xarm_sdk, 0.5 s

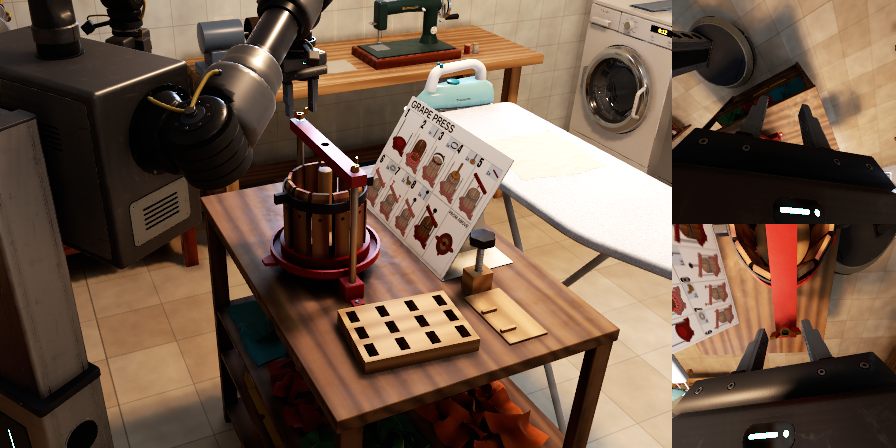R 604 -36 1124, -1 -2 -100, -93 38 0, 48. L 452 312 1147, 0 0 -100, 96 29 0, 44. Base. Camera -596 -897 1681, 73 47 -50, 54 -84 1
right.set_servo_cartesian([603.7, -36.1, 1124.1, 180.0, -1.5, -112.3])
right.set_gripper_position(367)
left.set_servo_cartesian([451.5, 311.5, 1147.1, 180.0, 0.0, 106.9])
left.set_gripper_position(338)
base.move(0.0, 0.0, 0.0)

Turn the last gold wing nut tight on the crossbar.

right.set_servo_cartesian([593.0, -52.7, 1127.2, 180.1, -0.1, -112.3])
left.set_servo_cartesian([451.3, 311.8, 1147.2, 180.0, -0.1, 106.9])
